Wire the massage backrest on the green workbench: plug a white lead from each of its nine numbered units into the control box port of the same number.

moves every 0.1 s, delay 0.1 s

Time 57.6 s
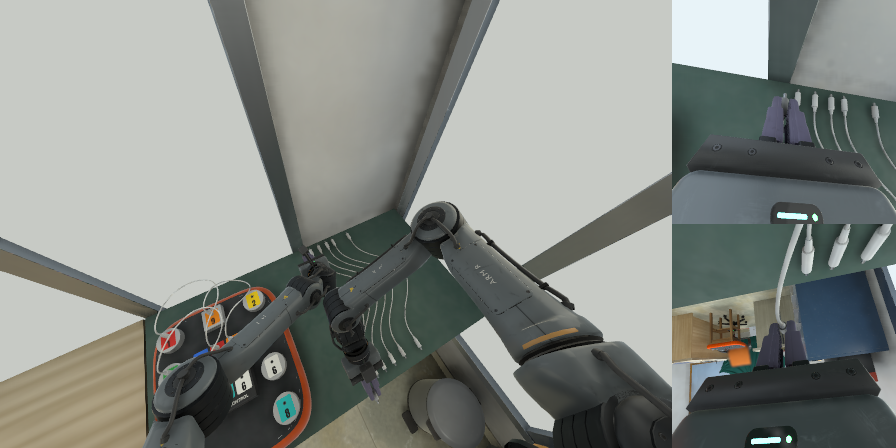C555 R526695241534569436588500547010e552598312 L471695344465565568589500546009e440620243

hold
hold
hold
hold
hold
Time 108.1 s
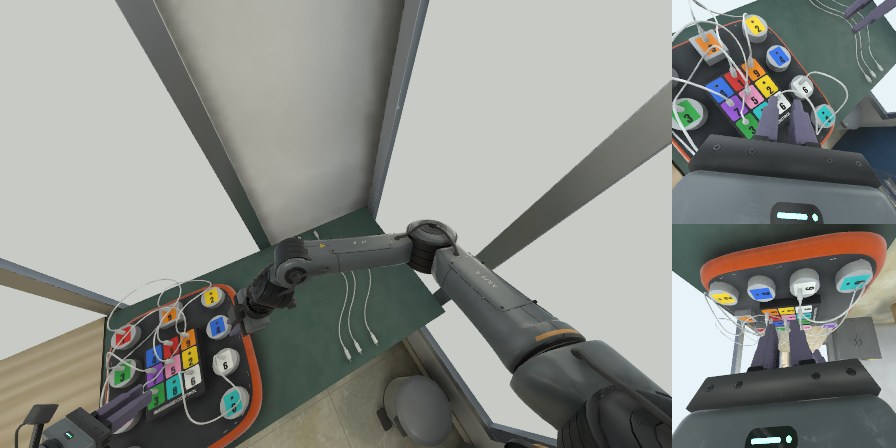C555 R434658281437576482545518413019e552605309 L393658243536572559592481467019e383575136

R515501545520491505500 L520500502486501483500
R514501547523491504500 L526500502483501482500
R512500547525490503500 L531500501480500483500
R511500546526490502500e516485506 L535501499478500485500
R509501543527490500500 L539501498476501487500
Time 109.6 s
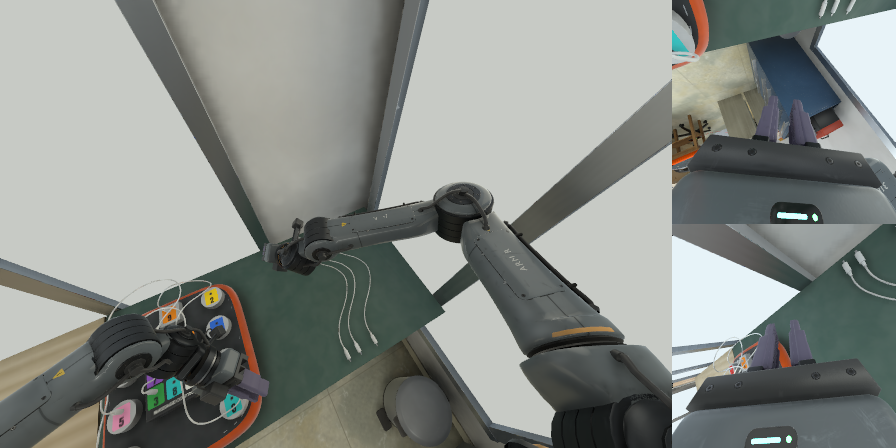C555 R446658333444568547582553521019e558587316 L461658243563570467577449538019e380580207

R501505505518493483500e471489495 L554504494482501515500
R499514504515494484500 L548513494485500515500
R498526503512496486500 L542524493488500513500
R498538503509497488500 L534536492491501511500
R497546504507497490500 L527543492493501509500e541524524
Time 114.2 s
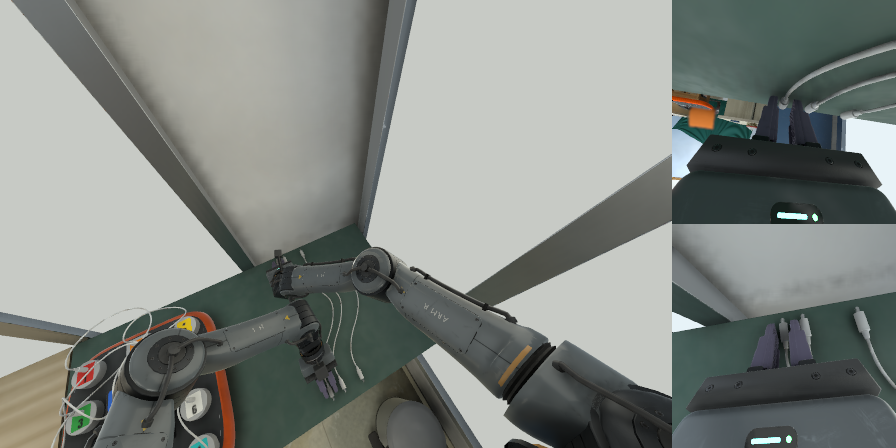C555 R440709346465564568589500546019e521611293 L495709242534569436588500547019e434602251

R500501500500500500481 L499501500500500500481
hold
hold
hold
hold
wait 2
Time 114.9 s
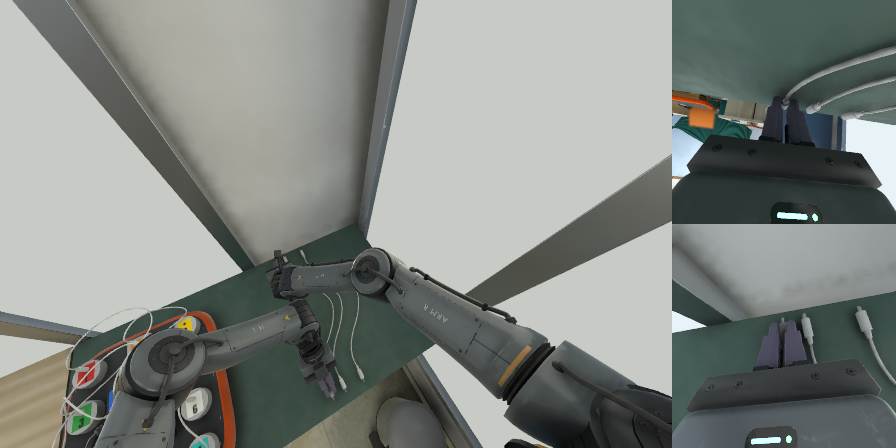C555 R440709346465564568589500546010e521611293 L495709242534569436588500547010e434602251

hold
R502493501 L501494500
R502485501 L501485500e489497498
R500475502 L500476501
R499471500 L499471501
R499473500 L500473500
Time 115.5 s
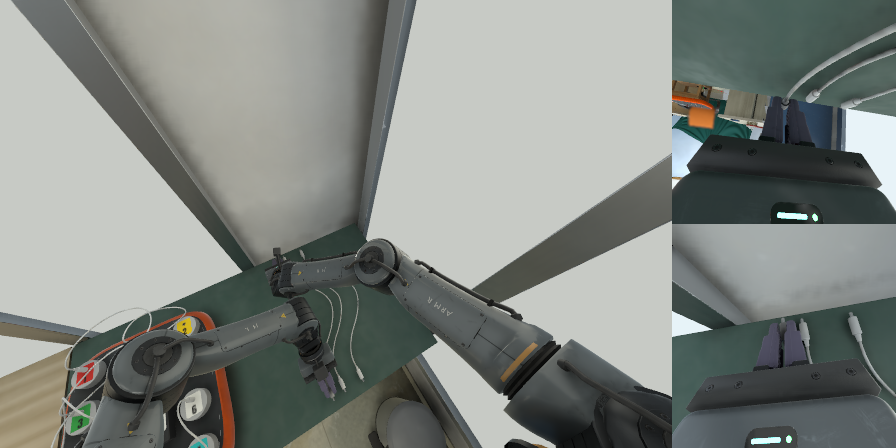C555 R441703346465564568589500546010e523606297 L495703242534569437588500547010e430600251

R500481500 L500480499
R500490500 L501490499
L500497500
hold
L500500500
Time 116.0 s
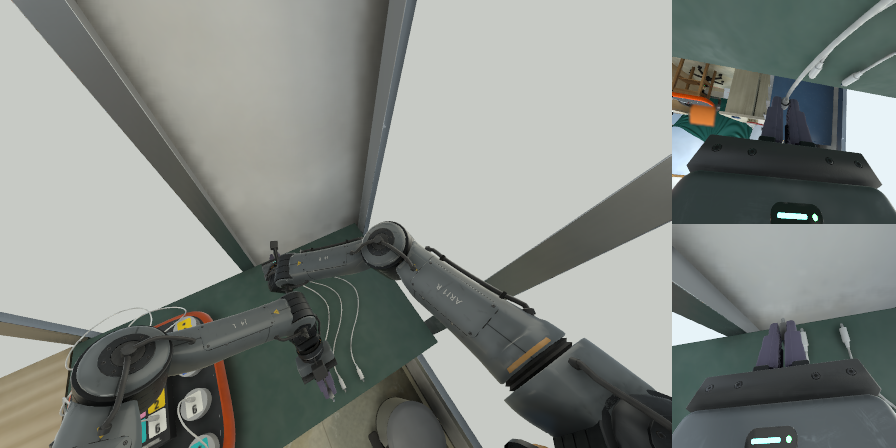C555 R440694346465564568589500546010e526600301 L495695242534569436588500547010e426595251

B499501500
B494506500
B485515500
B474526500
B466534500
B461539500
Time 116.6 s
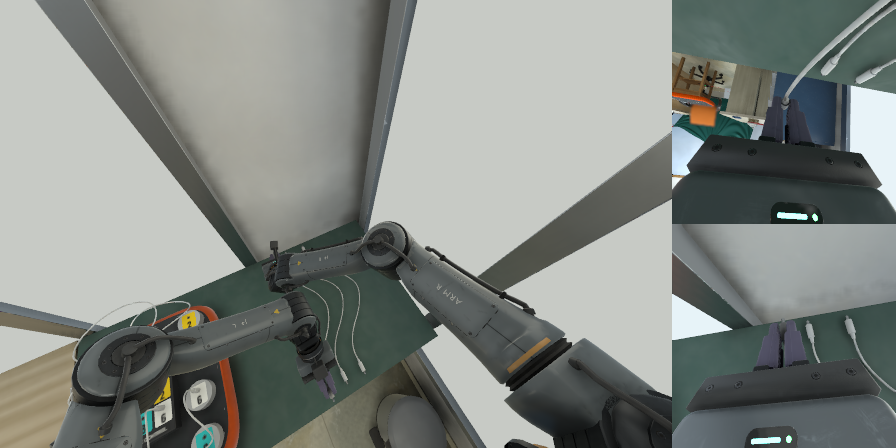C555 R440694346465564568589500546010e525600298 L495695243534569436588500547010e426595248

B460540500
B462538500
B467532500
B475525500
B485514500
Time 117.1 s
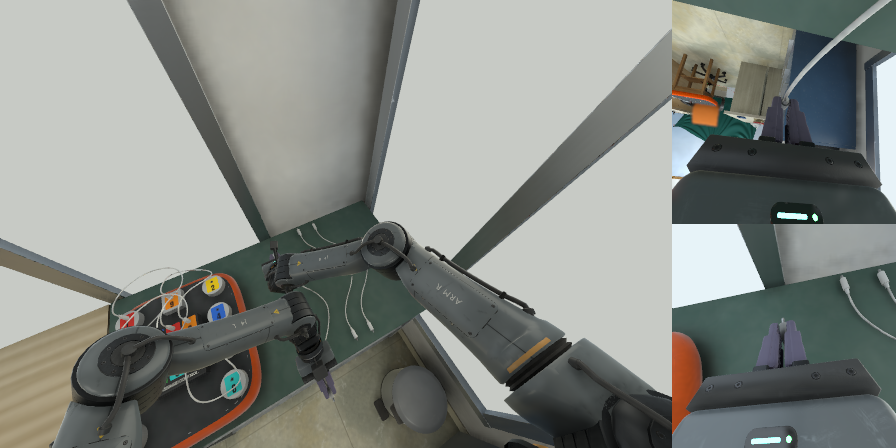C555 R440695346465564568589500546010e525600300 L495695242534569436588500547010e426595249

hold
hold
hold
hold
hold
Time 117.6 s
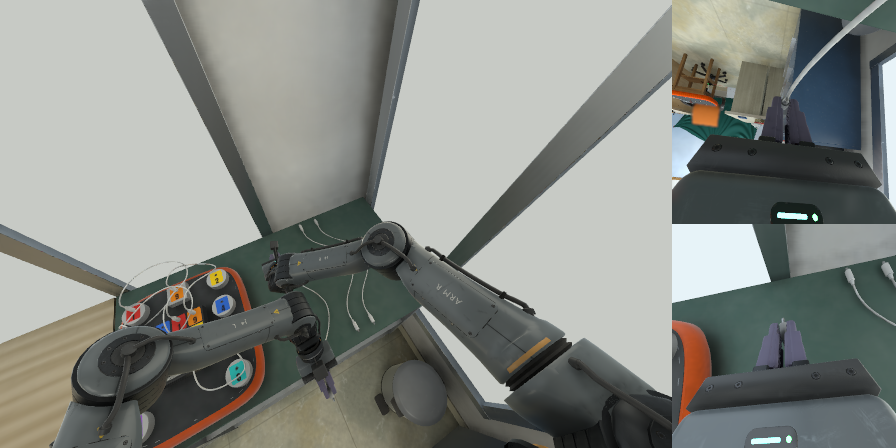C555 R440694346465564568589500546010e526600301 L495695242534569436588500547010e426595251

hold
hold
R500495500 L499495500
R500489500 L497489500
R501479502499501502500 L493480500501500498500
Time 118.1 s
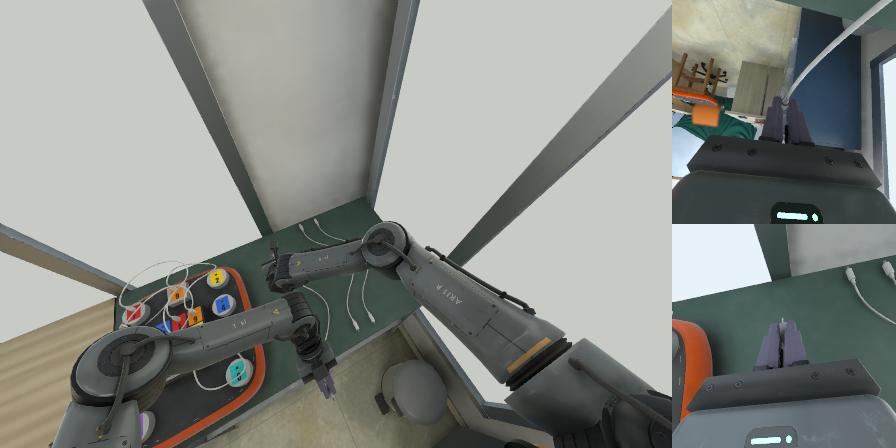C555 R440694346465564568589500546010e526600302 L495694242534569436588500547010e426594251

R503471502498501504500 L487471500502500496500
R505465503496501505500 L480465500503500495500
R507462503495502506500 L474461500504500494500
R508461502494502508500 L466460500505499492500
R509462501493503510500 L460461500506499490500
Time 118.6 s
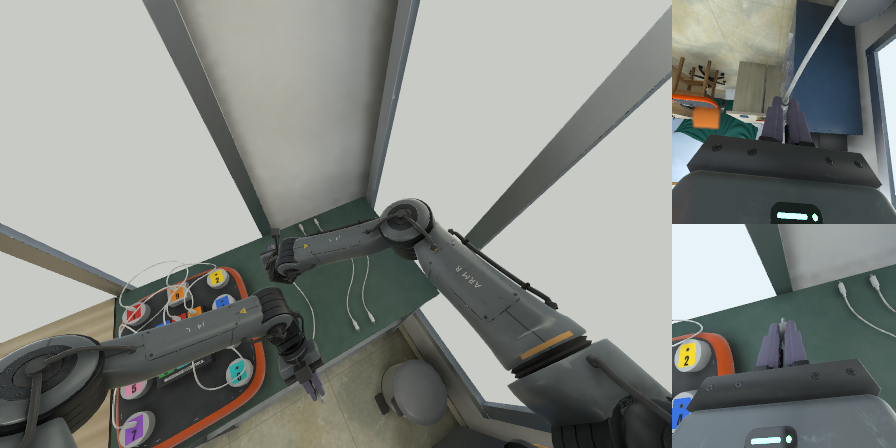C555 R443675347461565565590511543010e539588311 L484675242540570441588489547010e405580241

R510464500491504512500 L454464501508500489500
R512468498489504512500e534485511 L450468502510500489500e460469455
R513477495487504513500e534490508 L444477504512499488500e465472451
R513486492486505514500 L439486505514499488500e468480449
R514495488484506515500 L438494506517500488500e473493449
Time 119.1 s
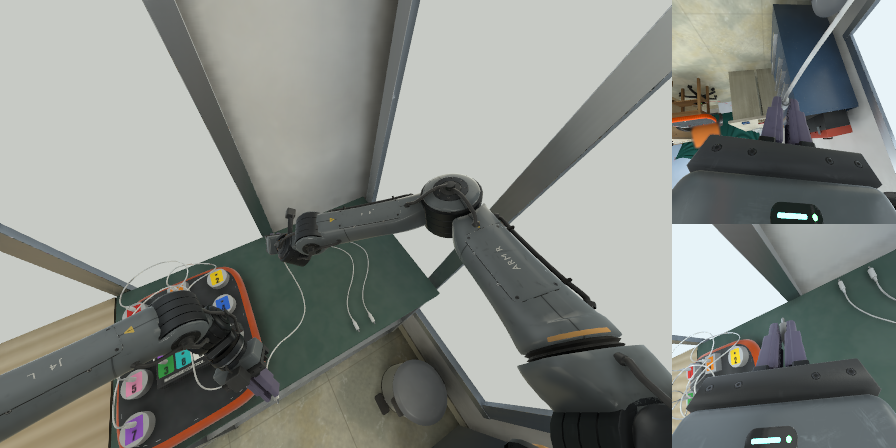C555 R449659346451567557587536533010e554582316 L460660243554570454583465544010e387567222

R513499484482506514500 L438498508519500489500e479501452
R512500480481506513500 L440500510520499491500e483506455
R510500476481506512500 L441501511520499493500e489507463
R508501471480506511500 L445501512521500495500
R506500468480507510500 L449500515522500497500e494505474
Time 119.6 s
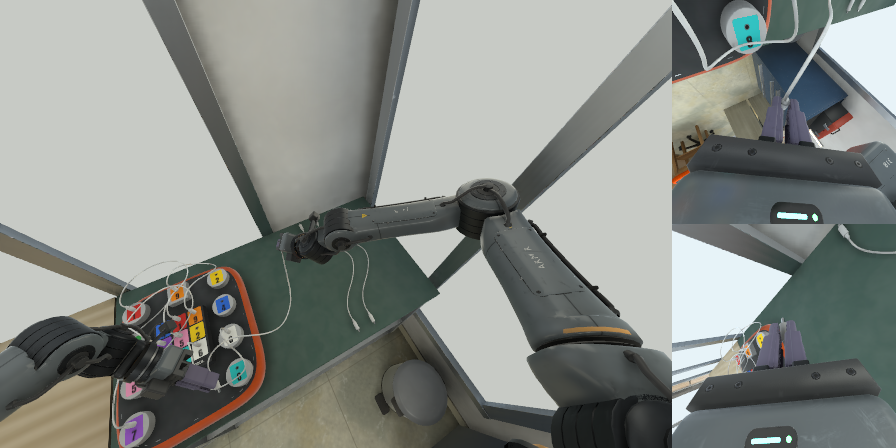C555 R456658335439569538575566503010e573587316 L423658249569570483572435525010e375567193

R504500466479507508500 L452500515522499498500e494508475
R503501464479507507500 L454501514522499500500
R502501461479507506500 L457501513522500502500
R500501459478507505500 L460500513522500504500
R498500457478507503500e498507498 L464500513521499506500
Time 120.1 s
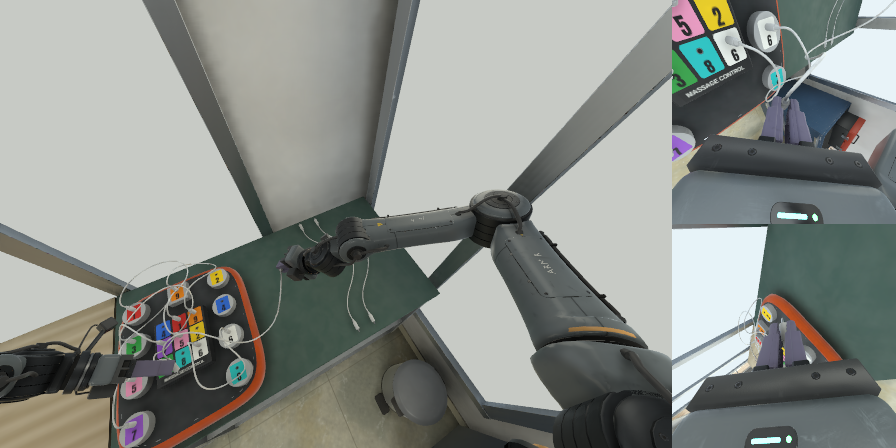C555 R458658315433571519563569465010e579593314 L398658256570571513572430496010e374569182

R495500454478508502500e493507499 L467500514521499508500
R492500452479508501500e487509499 L472500514520499509500
R489500450479508500500e482510499 L476500512519499511500
R484499449479508498500 L483500511518499513500
R481500450479508497500 L488500510517499514500
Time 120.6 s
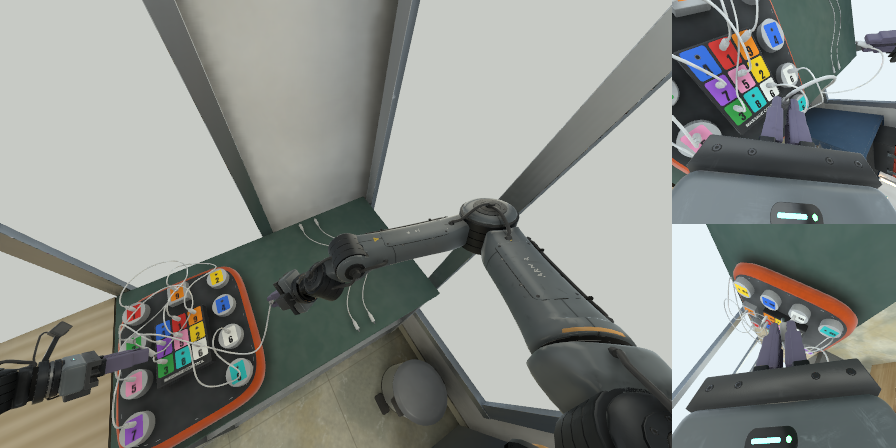C555 R455658291432573502555552434010e573597314 L383658263559571538581447475010e373571173

R479501454480508497500 L493500507515499514500
R478501459482507496500 L498499504512499514500
R478501464485506495500 L502500502510500513500
R479501469487506496500 L504501501509500512500
R480506475489505496500e473507492 L506506499507499511500
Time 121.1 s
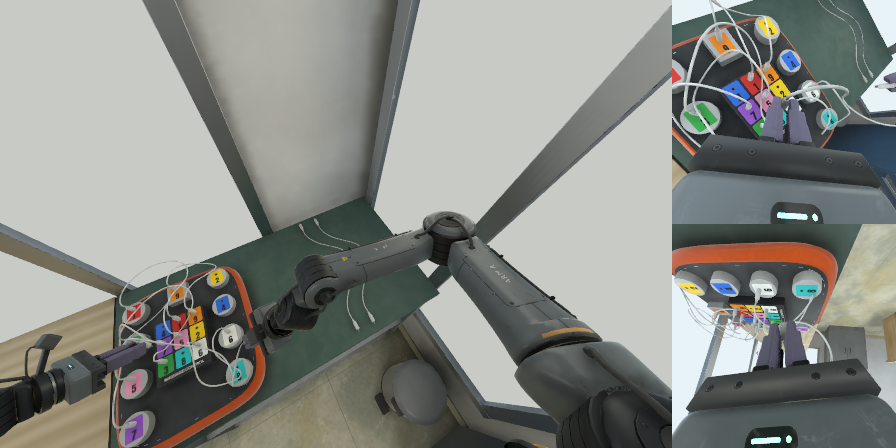C555 R443658267436576484546521414010e555604310 L380658266539572557591478466010e375573160

R481511480490504496500 L509511497505499509500
R482515486492504497500 L509515496503500508500
R485519490494503497500 L509517496503500507500
R488521495496502498500 L509518497502500504500
R491520498497502499500 L508518498501500503500
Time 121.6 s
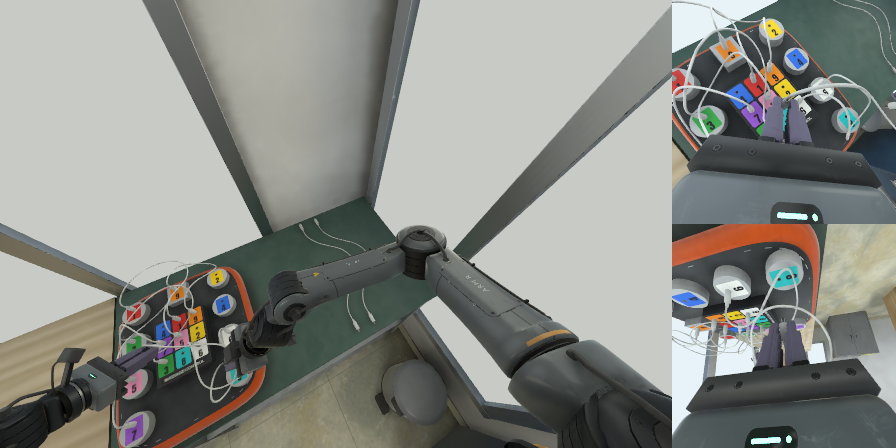C555 R432666257440577476540502408010e542610304 L385665265526572565594498465010e376576155

R494519500 L505518499
R496517501 L504517499
R498513501 L502512500
R499508500 L501507500
R500504500
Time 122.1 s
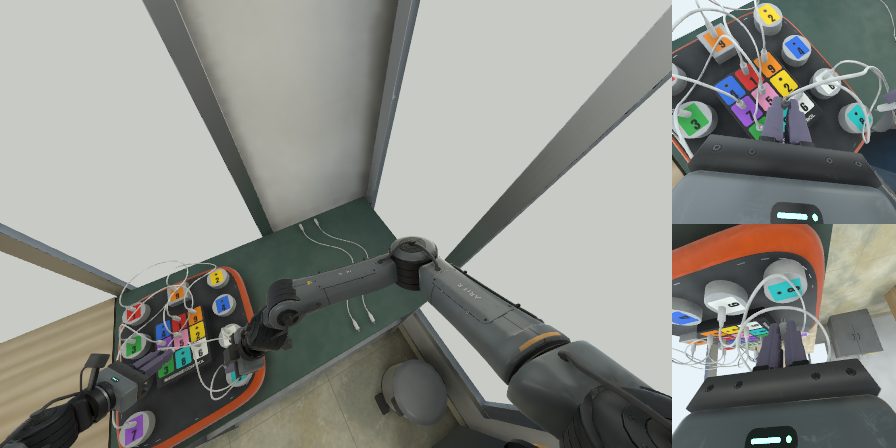C555 R430674257440576475538500408010e541614302 L387673264524572565594500465010e375577158

hold
hold
hold
R500502500 L500502500501500500500
R500505500500500499500 L499505500
R500508500 L500509500
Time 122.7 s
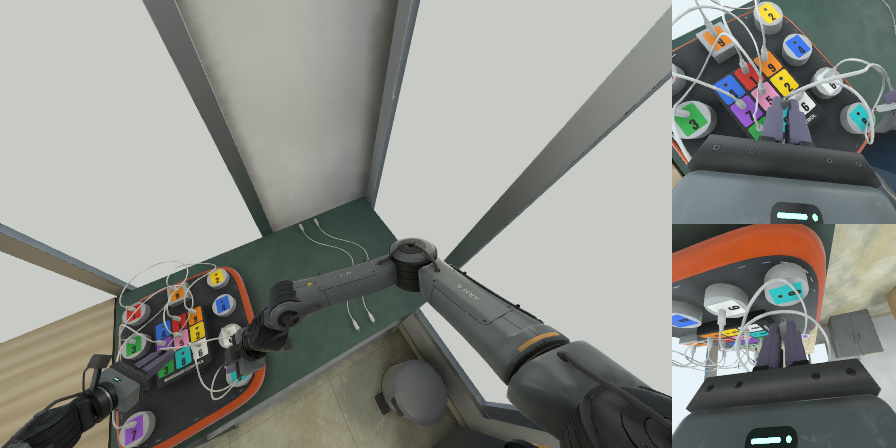C555 R430676257441577475538500408010e541614301 L387674264524572565594500465010e375578158

R500511500 L500511500
R500513500e500503498 L501513500
R500513500e500502498 L500514499
R500511500 L499512500
R501510500 L500510499
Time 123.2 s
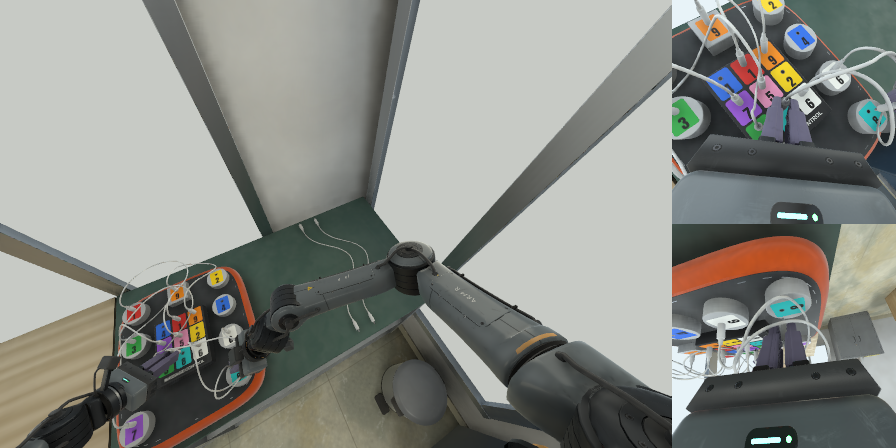C555 R430683257441577475539500408010e540617300 L387682264524572565594500465010e375580162

R501509500 L500508499
R501507500 L501507499
R501506500 L501506500
R502506500 L501506499
R502505500
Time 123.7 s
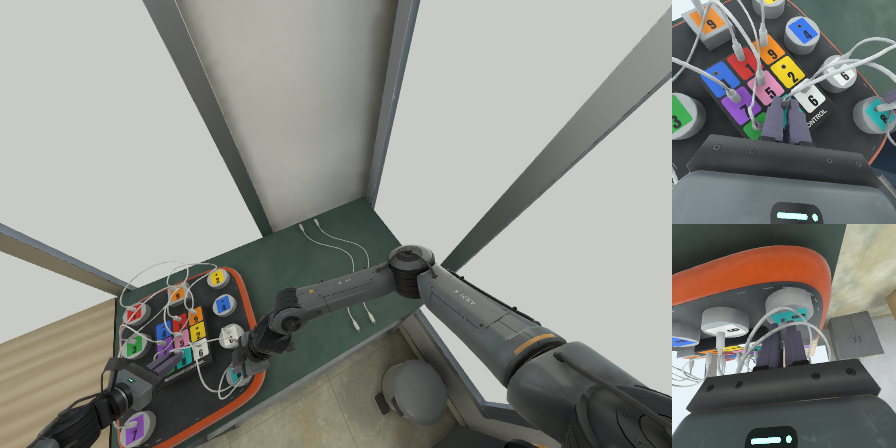C555 R430686257440576475539500408010e541618299 L387685264524571566594500465010e375582164

hold
hold
R503507500 L501508498
R503510500 L501511498
R504513500 L501513497
R506515500 L502513496e501508501
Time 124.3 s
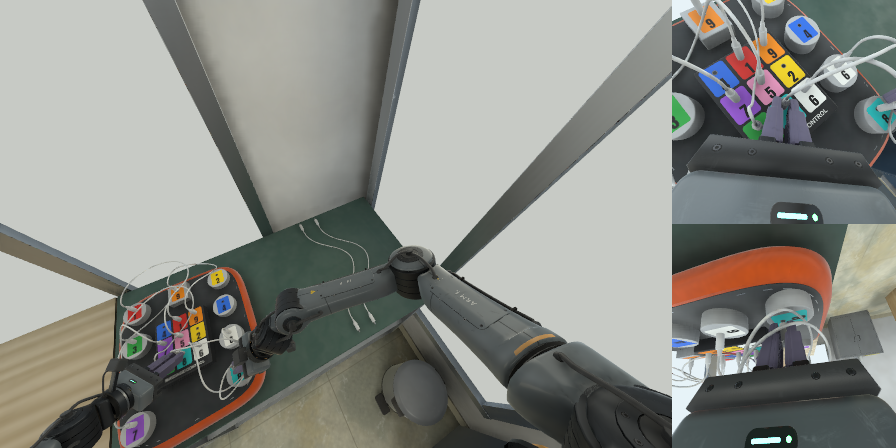C555 R430687257440576475539500408010e542619298 L387686264525570567594500465010e375582164

R506515500 L502513495
R507513500 L502514494
R507513500 L502515494
hold
hold
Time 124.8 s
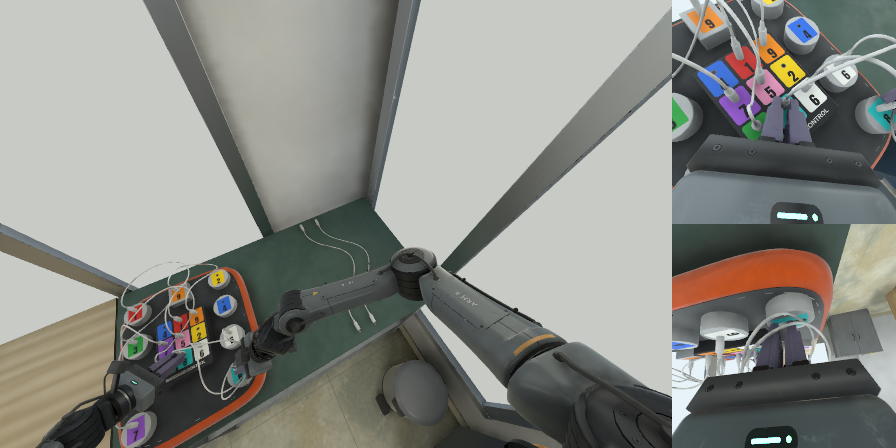C555 R430688256439575474539500408010e543620298 L387686264526569568593500464010e375584163

R505509500 L501509496
R503504500 L501504498
R501501500 L500501499
R500499500 L500499500
R500498500 L500499501
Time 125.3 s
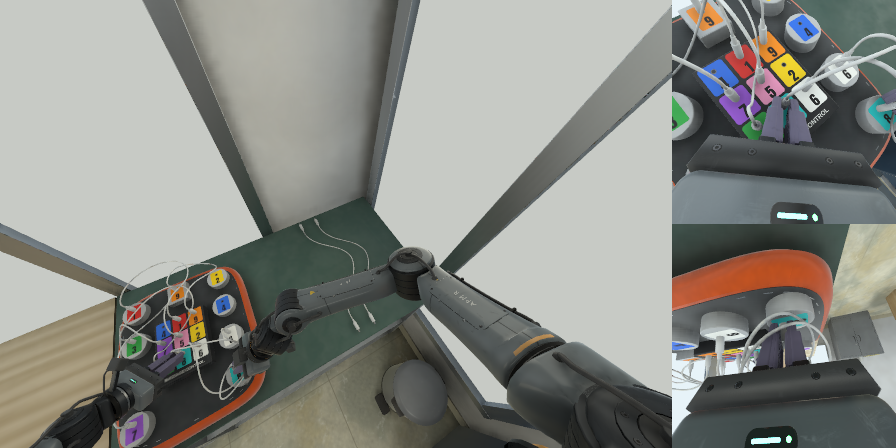C555 R430688256441576475539500408010e541619298 L387686264525571566594500465010e375583163

hold
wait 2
R500499500500500500510 L499499500500500500510
R500499500500500500509 L500500500500500500509
hold
hold
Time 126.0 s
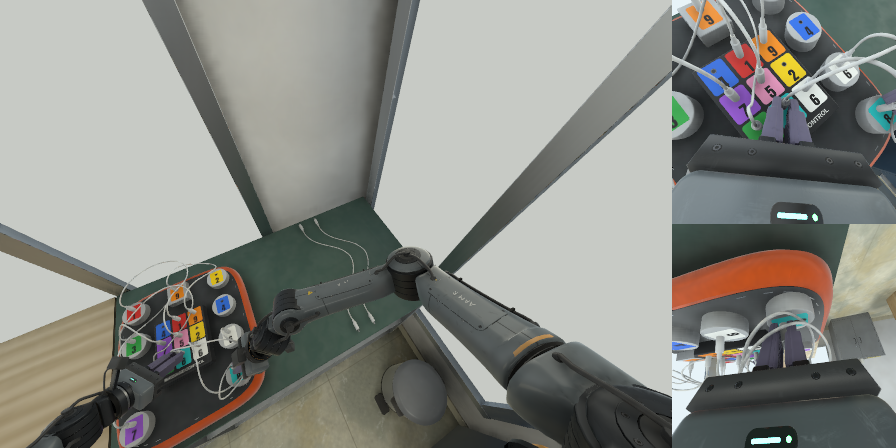C555 R430688256441577476538500408019e540619298 L387686264524572565594500465019e375583164

hold
R501501501 L499500499
R504497502 L498497496
R507491503 L497491493
R511482505 L496483488
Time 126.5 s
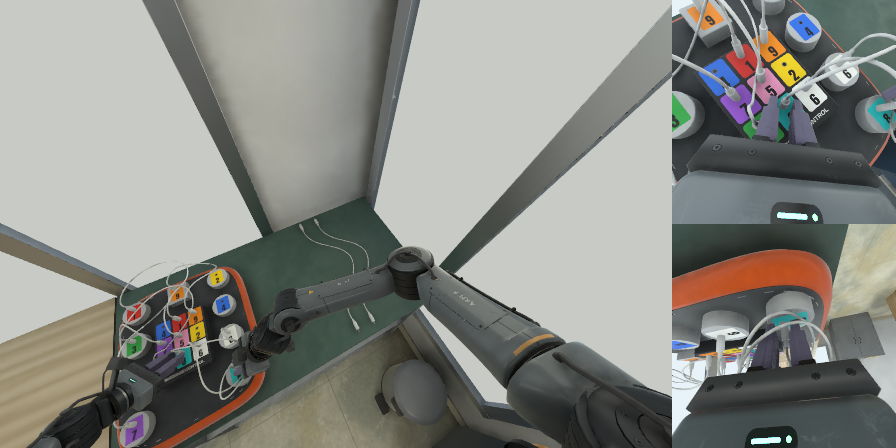C555 R431686257441577475538500408019e542618299 L386685263524572565594500465019e375582161

R513474505e512487513 L494476486
R512469505e511484514 L494471487
R510468504e509485512 L494469491
R508469503500499500500e507485510 L495471495
R506472504501499501507e505486509 L496474499500500499507
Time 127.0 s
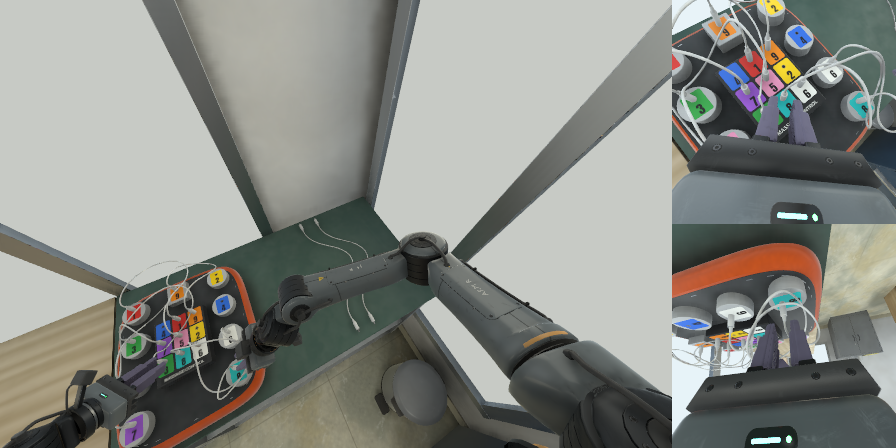C555 R437673259441577476538500408019e547612305 L384672257524572565594500465019e377577150

R507474508503499502500 L497476502499500496500
R510476513504498502500 L497478502498500494500
R512482520506496503500 L498483502497501493500
R513489525509495503500 L499490502495501491500
R514495530511494504500 L503495502494500489500
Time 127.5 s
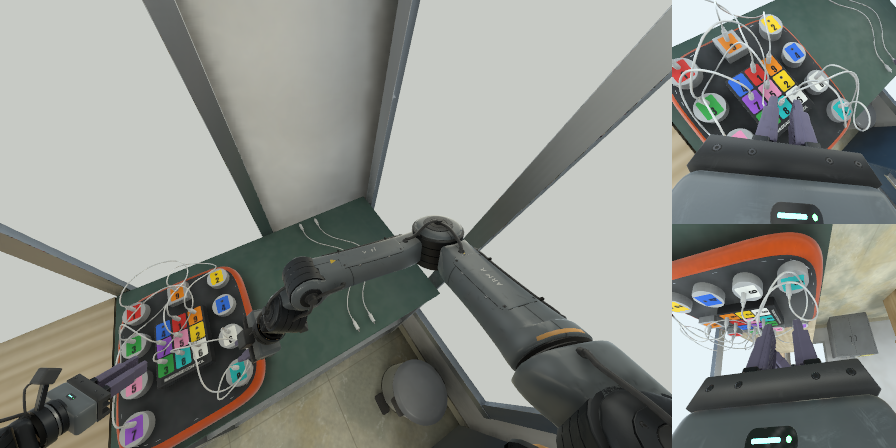C555 R442659265439576478542508409026e553604310 L382659257530572563593492465019e378575147

R514499536513494505500 L505498501493500488500
R514500541515493505500 L510501499490500486500
R513500546518492505500 L515501498487500484500
R512500550520491504500e524486505 L519501497485500484500
R512501551522491503500e521485504 L524500495483500485500
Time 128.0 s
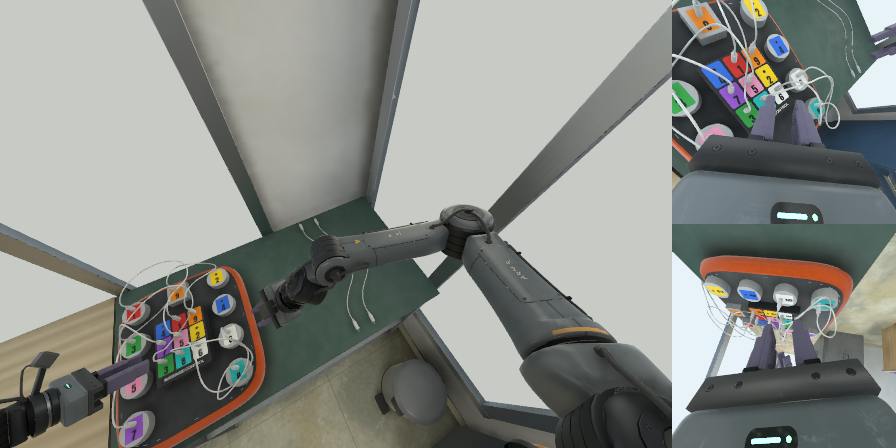C555 R450658289434575493552538423026e569598314 L387658257550571549587460470026e375575157

R509500551523491502500 L529500494481501486500
R507500549523490501500 L532500493479501488500
R504499547524490500500 L536501493478500490500
R502500543524491498500 L541500493477500491500
R500500539524492496500 L545500493476501493500e500497533
